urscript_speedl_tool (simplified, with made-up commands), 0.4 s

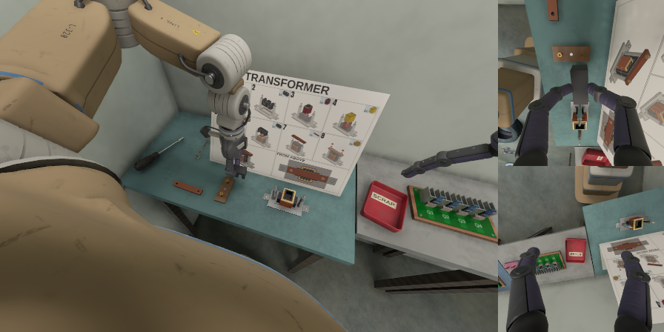R 343 271 138, 0 100 0, -83 0 55, 126, tips 0 -74 146, 0 74 147. L -41 465 324, 0 100 0, 28 0 96, 19, tips 0 16 145, 0 -19 146. Base. Head 34 55. Camera 1498, 0 82 58, 100 0 0

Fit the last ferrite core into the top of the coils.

right: speedl(in_tool([0.000, -0.001, 0.000, 0.00, 0.00, 0.00]), a=5)
right: rq_move(0)
right: set_thumb([0.000, 0.000, 0.000])
right: set_index([0.000, 0.000, 0.000])
left: speedl(in_tool([-0.236, -0.016, -0.028, 0.00, -0.01, 0.05]), a=5)
left: rq_move(246)
left: set_thumb([0.000, 0.000, 0.000])
left: set_index([0.000, 0.000, 0.000])
set_base([0.000, 0.000, 0.000])
set_head([0.00, 0.00])
